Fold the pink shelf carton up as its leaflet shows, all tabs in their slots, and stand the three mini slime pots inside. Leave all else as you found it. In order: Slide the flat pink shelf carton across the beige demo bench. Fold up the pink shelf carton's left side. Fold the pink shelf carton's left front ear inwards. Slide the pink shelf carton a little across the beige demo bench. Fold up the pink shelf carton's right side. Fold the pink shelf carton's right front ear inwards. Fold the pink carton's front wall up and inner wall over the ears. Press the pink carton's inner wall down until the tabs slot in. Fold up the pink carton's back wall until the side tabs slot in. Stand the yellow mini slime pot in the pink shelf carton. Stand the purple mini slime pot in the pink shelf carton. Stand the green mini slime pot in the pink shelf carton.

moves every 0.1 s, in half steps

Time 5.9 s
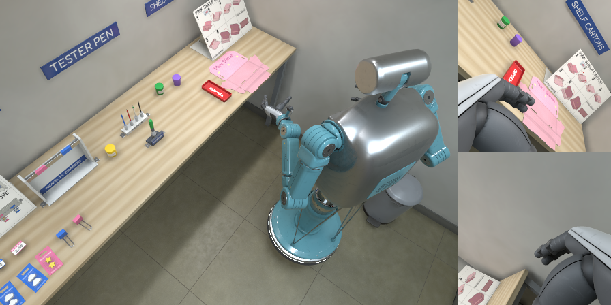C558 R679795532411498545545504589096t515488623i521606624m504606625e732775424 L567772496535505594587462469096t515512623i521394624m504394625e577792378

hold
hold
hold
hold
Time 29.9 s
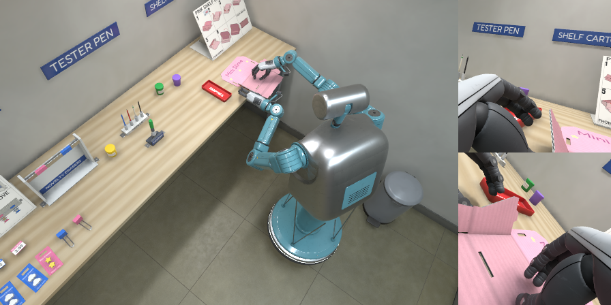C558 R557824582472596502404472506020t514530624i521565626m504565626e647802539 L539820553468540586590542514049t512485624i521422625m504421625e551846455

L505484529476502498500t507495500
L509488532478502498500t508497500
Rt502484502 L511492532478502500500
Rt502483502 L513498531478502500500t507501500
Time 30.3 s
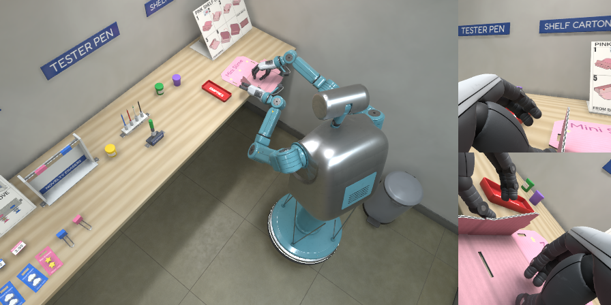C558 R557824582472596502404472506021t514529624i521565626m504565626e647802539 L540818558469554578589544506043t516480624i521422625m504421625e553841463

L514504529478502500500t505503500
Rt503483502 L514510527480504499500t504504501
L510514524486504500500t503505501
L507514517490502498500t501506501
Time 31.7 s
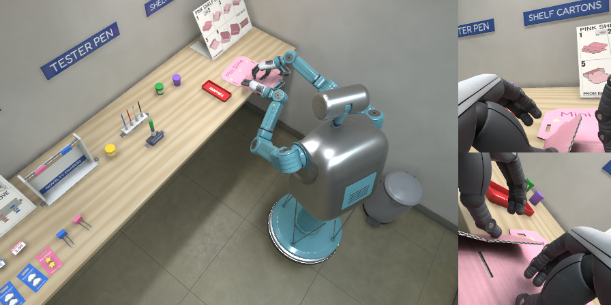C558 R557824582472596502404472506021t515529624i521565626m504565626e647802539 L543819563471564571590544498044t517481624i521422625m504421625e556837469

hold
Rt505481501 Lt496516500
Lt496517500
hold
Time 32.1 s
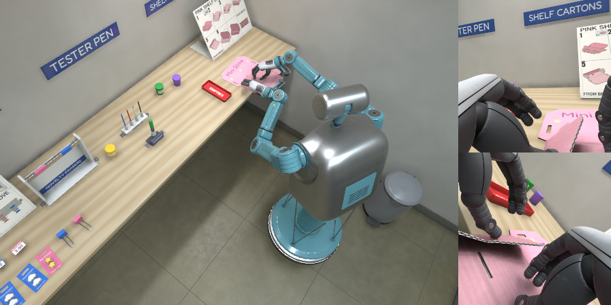C558 R557824582472596502404472506023t515526624i521565626m504565626e647802539 L543819563471564571590544498046t517482624i521422625m504421625e556837469

L501512504t495517500
Rt504485502 L498508498502498500500t495517499
Rt504486502 L494504487510498502500
Rt504487502 L490502476518496501500t495515499
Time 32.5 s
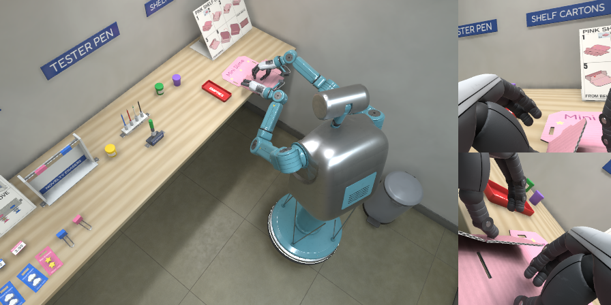C558 R557824583472596502404472506024t516526624i521565626m504565626e647802539 L542818562470561573590544500052t515489624i521422625m504421625e555838468

L485502467524496500500e482526461
Rt504487502 L486508463523494496500t497505500e484526461
Rt503488503 L490514462516492490500t499500500
L498516465506492485500t500497500
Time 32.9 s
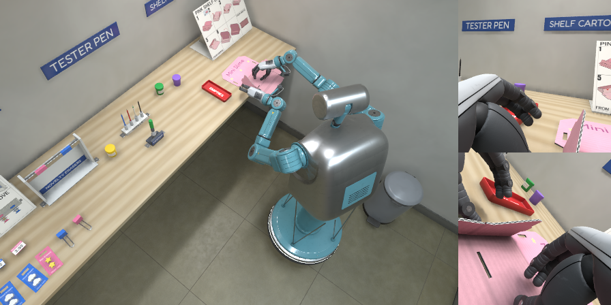C558 R557824583472596502404472506023t516527624i521565626m504565626e647802540 L540819554469551580591540510061t511497624i521422625m504421625e553843461

Rt503489502 L501514470499492484500t501494500
L502510478496494487500t503490500
Rt503489501 L502506490497496493500t503491500
Lt502493500
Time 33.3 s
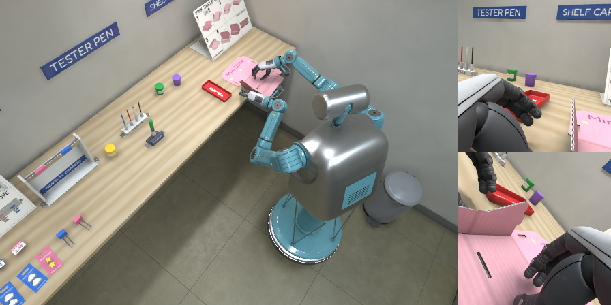C558 R557824583472596502404472506023t516527625i521565626m504565626e647802540 L540821549471554579594532513052t514488624i521422625m504421625e555845459

Lt501497500
Rt502490502
L498502502500500498500t501503500i500496500m500497500
L500504500501502494500t501509500i500491500m500491500
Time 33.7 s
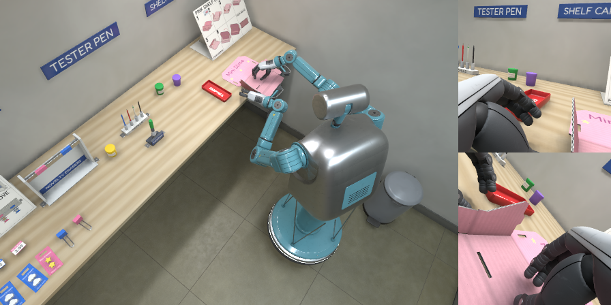C558 R557824583472596502404472506023t516527625i521565626m504565626e647802540 L540821549471554579594531513052t515487624i521420625m504420625e556845459

Rt502491501 L503506496504506490500t500511500i500489500m500489500
L507510493506512485500
L511512492507514481500t500504500e483508479
L520510499506510485500e479498491
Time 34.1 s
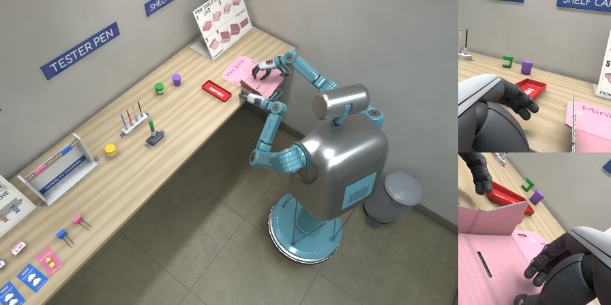C558 R557824583472596502404472506022t516527624i521565626m504565626e647802540 L543822548483553583598520507071t515496624i521410625m504410625e555847456

L525506510503504492500e493494505
Rt501492502 L527506521e512492516
L524504528e517492521
L517502533
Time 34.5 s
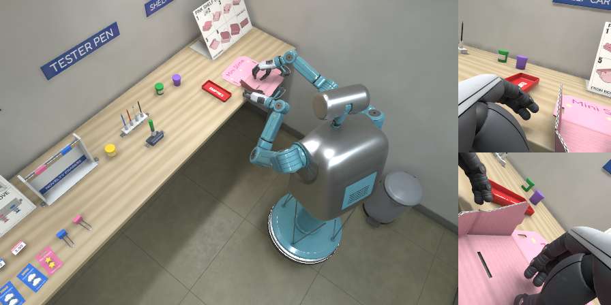C558 R557824582472596502404472506022t515528625i521565626m504565626e647802539 L548823552485553584598518506071t515496624i521410625m504410625e555845459

Rt501492501 L510500538
L502502539t501501500
Rt501492501 L494502538
L486502534
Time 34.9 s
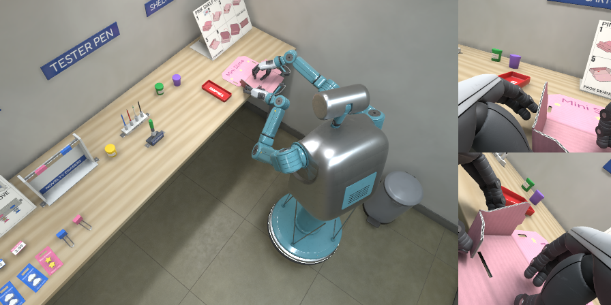C558 R557824582472596502404472506022t515528624i521565626m504565626e647802539 L548823560485553583598518506072t515497624i521410625m504410625e558842463

L480502533e479480517
Rt501493501 L473504528e464478512
L466506521e466482507
L465508515
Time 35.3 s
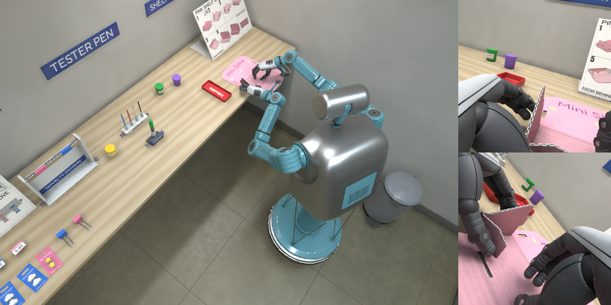C558 R557824582473596502404472506022t515528624i521565626m504565626e647802539 L543823564485553584598518506072t515497624i521410625m504410625e552838466

L464508508
L469506503
L474504500t500499501
L482504499e483496495
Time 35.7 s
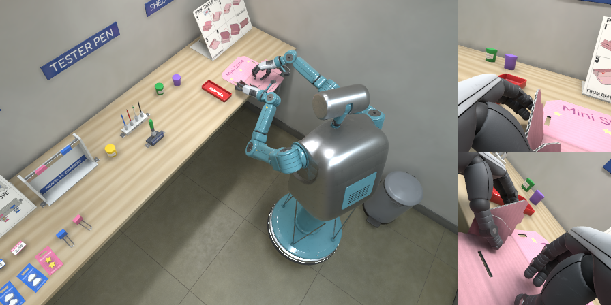C558 R557824583472596502404472506022t515528624i521565626m504565626e647802539 L537824565485553584598518506073t516498625i521410625m504410625e550838465

Rt501494502 L490502500e480492499
L502494502e485488506
L512484504t499498500e494486511
R498518500 L516470503e499484516
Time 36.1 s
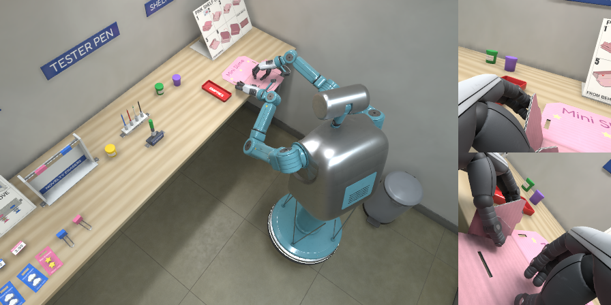C558 R557824583473596502404472506022t515528625i521565626m504565626e647802539 L538821565485553584598518507072t515497625i521410625m504410625e547836466

R498510500 L516458501i500503500m500502500
R498490500500500500500t501494501 L512446498t500492500i500507500m500503500
R500472500 L509436495t500488500i500510500m500505499
R500466500t500498500 L507444495t500491500i500505501m500502500
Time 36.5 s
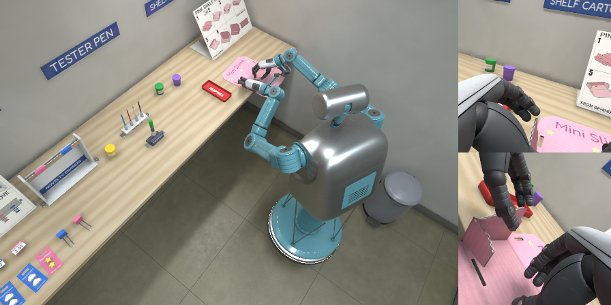C558 R557821582473596502404473506027t516523626i521565626m504565626e647800540 L541810564485553584598518506057t515488625i521418625m504414625e547832470

R500476500t499504499 L502462498t500507499i500493500m500497500
R500490500t499505499 L500484500
Li500494499
L500500500
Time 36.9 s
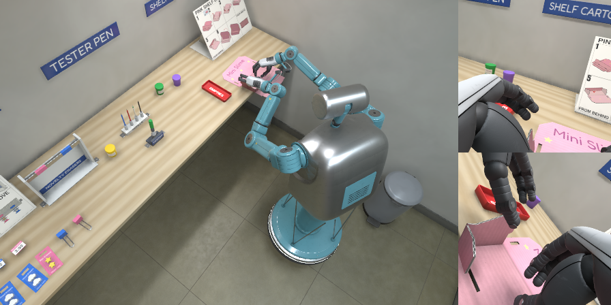C558 R557818582473596502404473506023t515527625i521565626m504565626e647799540 L541806564485553583598518506071t515496624i521410625m504410625e548829472

Lt500501500m500499500
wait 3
R500504502 L502502500
L502502498
hold
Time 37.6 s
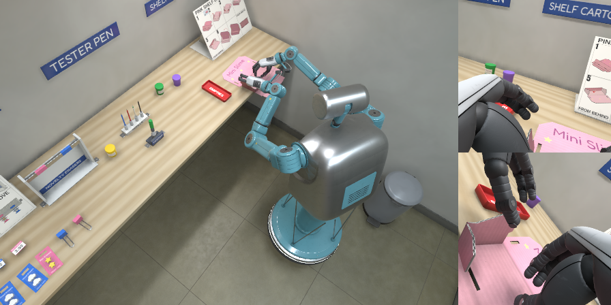C558 R557819583473596502404473506022t515528625i521565626m504565626e647799540 L541806564485553584598518506072t515497624i521410625m504410625e548829472

L500502500
hold
hold
R504492501
R512482504500498498500
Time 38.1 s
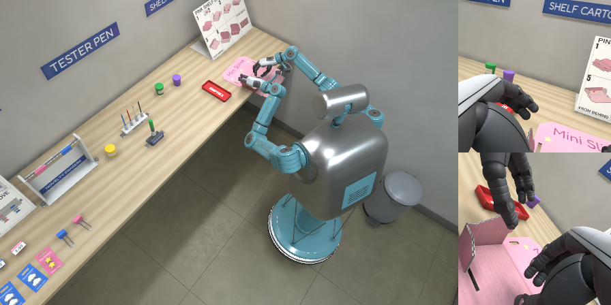C558 R558818583473596502404473506022t515528625i521565626m504565626e647799540 L541806564485553583598518506072t515497624i521410625m504410625e548830472

R530478513501492496500
R551480522499488496500
R570492530499484494500
R574500532499484492500
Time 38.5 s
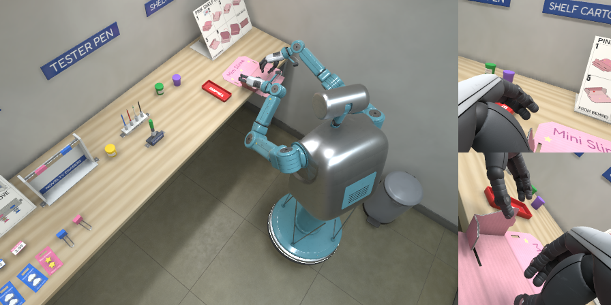C558 R569815588476597500403476497022t515528625i521565626m504565626e650795542 L541806564485553584598518506072t515497624i521410625m504410625e548830472

R561504526501486492500
R540502517501490496500
R519500507
hold
